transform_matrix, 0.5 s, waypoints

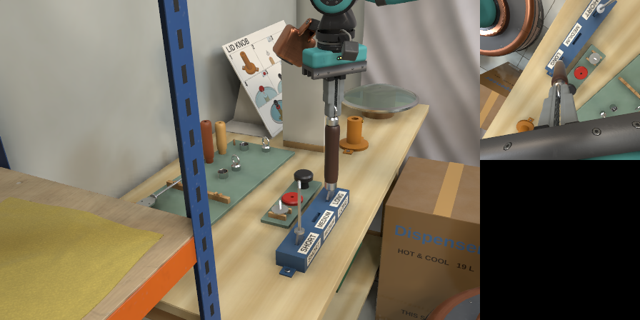R 469 185 229, 0 0 -100, 42 91 0, 4. Camera -19 897 545, 66 -61 -44, -70 -71 -6
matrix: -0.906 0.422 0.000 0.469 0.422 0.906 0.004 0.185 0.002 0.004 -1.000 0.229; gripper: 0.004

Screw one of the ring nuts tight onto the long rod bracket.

matrix: 0.173 0.985 0.003 0.469 0.985 -0.173 0.001 0.185 0.001 0.003 -1.000 0.230; gripper: 0.000
